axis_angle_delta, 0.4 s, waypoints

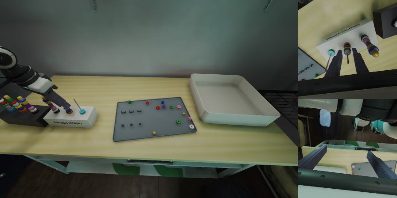R 201 -280 355, 0 0 -100, 0 100 0, 128. L 455 450 128, 21 -5 -98, 23 97 0, 33. Base. Camera 152 9 504, 71 8 -70, 11 -99 0

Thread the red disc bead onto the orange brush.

right position: 0.0 0.0 0.0
left position: 0.3 -0.8 6.6; rotation: -0.23 0.63 -0.74 0.3
base: 0.0 0.0 0.0
